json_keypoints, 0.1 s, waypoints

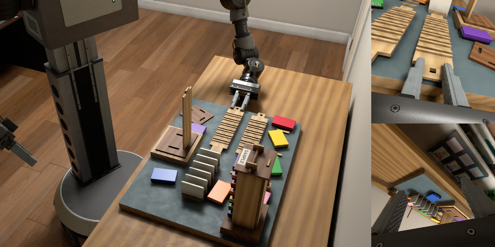R 420 -402 1006, 46 40 -79, -88 11 -45, 77. L 506 330 857, 44 -87 -23, -89 -46 0, 26. Base. Camera 1267 -574 1756, -58 50 -64, 65 76 0
{"right": {"points": [365.6, -450.2, 1101.5, 463.1, -407.4, 1028.1, 377.4, -396.9, 984.2]}, "left": {"points": [452.4, 433.8, 883.7, 485.3, 319.4, 856.6, 525.8, 340.1, 856.5]}, "base": [0.0, 0.0, 0.000]}

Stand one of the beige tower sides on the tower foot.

{"right": {"points": [364.8, -450.2, 1101.6, 462.7, -407.1, 1028.8, 377.2, -396.2, 984.7]}, "left": {"points": [452.7, 434.1, 898.2, 496.5, 325.2, 871.5, 514.5, 334.3, 871.5]}, "base": [0.0, 0.0, -0.001]}
